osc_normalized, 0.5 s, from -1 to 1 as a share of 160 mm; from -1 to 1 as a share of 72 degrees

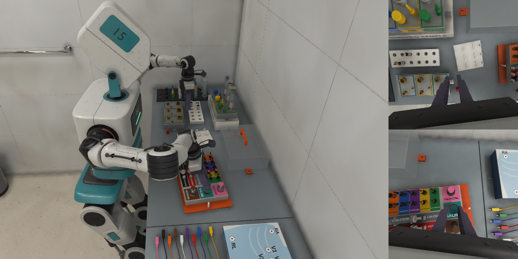R 446 -123 83, 34 -1 -94, -2 -100 0, 29. L 340 380 168, 1 0 -100, 23 -97 0, 24. Base. Camera 398 -1009 994, -1 82 -58, 100 3 2

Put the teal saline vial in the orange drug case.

[0.003, 0.001, -0.069, 0.007, 0.002, -0.007, 0.61, 0.000, 0.000, 0.000, 0.000, 0.000, 0.000, 0.63, 0.000, 0.000, 0.000]
